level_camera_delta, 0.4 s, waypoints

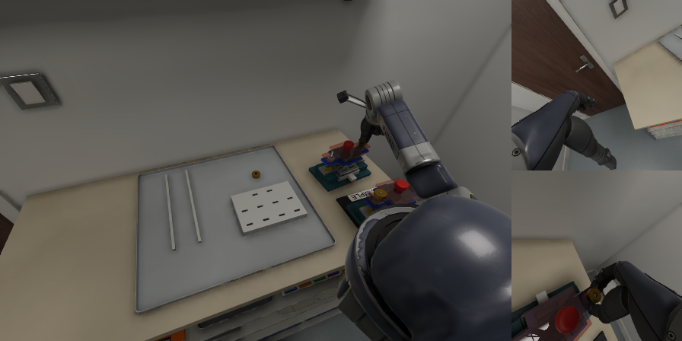R 361 474 634, 0 100 1, 57 0 82, 22, tips 14 28 124, 24 65 125, 7 65 125, -10 43 56, -22 42 51. L -562 255 -60, 0 100 0, 56 0 -83, 96, tips 15 12 123, 21 -106 124, 4 -106 125, -13 -107 122, -28 -104 102. Base. Head -34 44. Camera 602, 0 70 72, 100 0 0

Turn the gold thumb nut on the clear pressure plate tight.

R500500500499595500485t501509498i499497499m499494498r500500500l501499501 L500500500500500500500 B500500500
